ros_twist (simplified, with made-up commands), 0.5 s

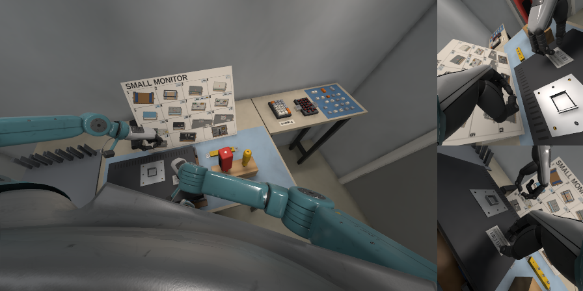R 272 210 83, 0 0 -100, 64 77 0, 20, tips 15 29 124, 21 64 125, 4 64 125. L 346 369 116, 0 0 -100, -70 72 0, 0, tips 18 -35 106, 19 -53 108, 6 -44 65. Base. Head 16 58. Camera 99 19 663, 51 14 -85, 27 -96 0

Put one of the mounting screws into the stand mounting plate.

right_twist: {linear: {x: 0.000, y: 0.000, z: 0.000}, angular: {x: 0.00, y: 0.00, z: 0.00}}
right_gripper: {position: 0.020}
right_thumb: {thumb_x: 0.000, thumb_y: 0.000, thumb_z: 0.000}
right_index: {index_x: 0.000, index_y: 0.000, index_z: 0.000}
right_middle: {middle_x: 0.000, middle_y: 0.000, middle_z: 0.000}
left_twist: {linear: {x: -0.085, y: 0.028, z: -0.007}, angular: {x: 0.00, y: -0.01, z: 0.35}}
left_gripper: {position: 0.000}
left_thumb: {thumb_x: 0.000, thumb_y: 0.000, thumb_z: 0.000}
left_index: {index_x: 0.000, index_y: 0.000, index_z: 0.000}
left_middle: {middle_x: 0.000, middle_y: 0.000, middle_z: 0.000}
cmd_vel: {linear: {x: 0.000, y: 0.000}, angular: {z: 0.000}}
head: {pan: 0.00, tilt: 0.00}
